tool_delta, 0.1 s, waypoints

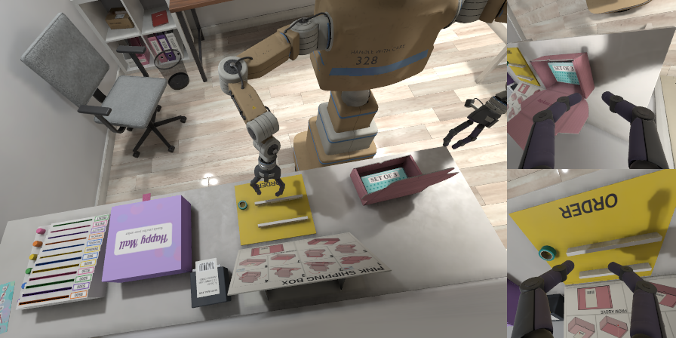R -49 880 335, -5 94 -33, 99 1 -13, 52, tips 0 -35 146, 0 34 147. L 604 816 463, -46 83 -31, 87 49 2, 31, tips 0 24 146, 0 -23 146. Base. Camera 1767, -11 89 44, 99 12 0

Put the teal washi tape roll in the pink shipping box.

R476401525516499546501t500500500i500500499 L500500500500500500501t500500501i500500500 B500500500
